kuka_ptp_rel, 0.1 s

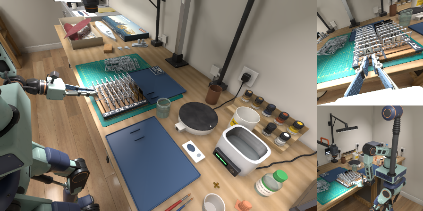R joints -89 64 -3 130 79 -62 17, 303 290 827, 89 1 -46, 1 -100 -1, 14. Torso joints 401. Base. Camera 249 -408 1338, 41 60 -68, 85 -52 6

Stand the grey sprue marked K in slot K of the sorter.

PTP_REL {A1 -0.09, A2 -0.18, A3 0.10, A4 0.10, A5 0.19, A6 -0.04, A7 -0.10}
